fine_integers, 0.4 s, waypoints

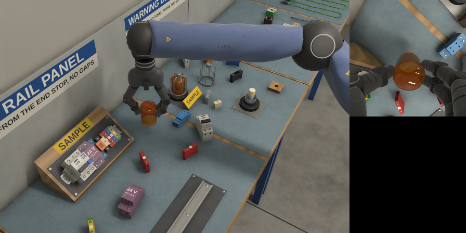R 820 282 108, -1 1 -100, -45 -89 -1, 46, tips 0 -34 176, 15 34 178, -15 33 178. Base. Camera 53 638 903, 61 -37 -70, -51 -86 0
81989,28158,10833,-30471,7242,174,4555,0,-3440,17598,1517,3411,17793,-1517,3319,17775,0,0,0

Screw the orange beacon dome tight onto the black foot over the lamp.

77092,14149,15423,-31301,160,68,3071,0,-2159,17295,1517,2343,17580,-1517,2250,17553,-2,-4,-5
